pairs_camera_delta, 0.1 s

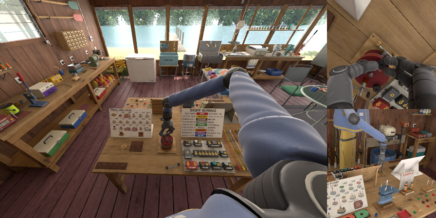R 30 235 1019, 0 77 64, 81 -37 45, 13, tips 0 -19 157, 15 16 159, -15 17 159. Base. Camera 932, 0 -77 -63

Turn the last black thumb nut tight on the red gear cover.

position x=+0 y=-1 z=+0 rotation rx=+0.0 ry=+9.6 rz=+7.9 grip=-4 thumb thumb_x=+0 thumb_y=+2 thumb_z=-1 index index_x=+0 index_y=+0 index_z=+0 middle middle_x=+0 middle_y=-2 middle_z=-1 | base forward=+0 left=+0 turn_left=+0.0
